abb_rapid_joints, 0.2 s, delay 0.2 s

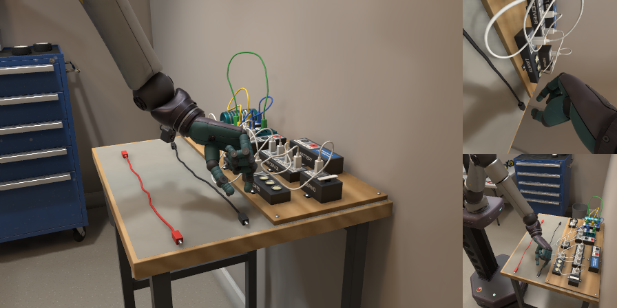R joints 24 47 19 112 54 -51 -92, 544 -202 875, -5 -73 -68, 100 -7 0, 8, tips 15 31 124, 15 63 126, 6 44 74, -10 40 66, -21 39 60. Torso joints 688. Base. Camera 265 -842 1190, 36 87 -34, 92 -39 -2
MoveAbsJ [23.8,46.9,18.8,112.3,53.7,-50.9,-92.0], vmax, fine, tool0;
g_MoveTo 7.6;
Set_thumb [15.1,30.9,124.3];
Set_index [15.1,63.3,125.5];
Set_middle [6.2,43.7,73.9];
Set_ring [-9.6,40.4,66.4];
Set_little [-20.9,38.7,59.9];
Set_torso [687.7];
Set_base [0.0,0.0,0.0];

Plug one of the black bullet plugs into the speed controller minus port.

MoveAbsJ [24.6,49.4,17.8,111.3,50.7,-51.0,-89.9], vmax, fine, tool0;
Set_thumb [14.7,30.2,124.3];
Set_index [15.0,63.3,125.5];
Set_middle [6.1,43.8,73.9];
Set_ring [-9.7,40.5,66.4];
Set_little [-20.7,38.6,59.9];
Set_base [-0.1,0.0,0.0];
